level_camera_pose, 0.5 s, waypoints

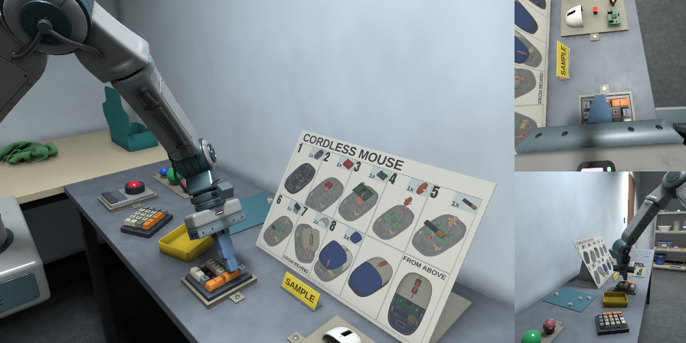R -55 448 605, 32 87 -38, -76 0 -65, 0. Camera 505, 0 38 93, 100 1 0
R486612401532587462424500435000

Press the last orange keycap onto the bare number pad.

R486616401532587463424500435000
